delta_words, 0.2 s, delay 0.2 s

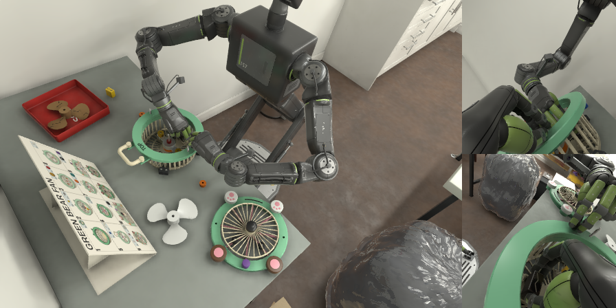R -84 915 782, 10 99 11, 68 1 -74, 28, tips 15 25 124, 24 68 126, 7 68 125, -10 41 57, -22 40 51. L -25 847 692, -49 69 53, 47 72 -51, 0, tips 15 -43 123, 24 -51 126, 5 -50 125, -10 -42 60, -21 -40 54. Base. Camera 962, 9 79 60, 99 -12 0

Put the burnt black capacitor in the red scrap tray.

R up 3 tipaway 0 close 15t502524493i498485496m499488495r500500500l500500500 L down 1t500498500i500502500m500502500r500500500l500500500 B500500500
